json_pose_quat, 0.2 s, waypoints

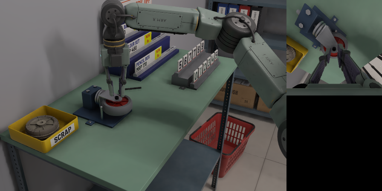R 728 -248 108, 0 0 -100, -96 -27 0, 20. Base. Camera 563 602 559, 8 -87 -48, -100 -9 0
{"arm": {"position": [0.728, -0.248, 0.108], "rotation": [0.000, 0.798, -0.603, 0.001], "gripper": 0.020}, "base": [0.000, 0.000, 0.000]}

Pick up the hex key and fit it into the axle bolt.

{"arm": {"position": [0.728, -0.248, 0.119]}}
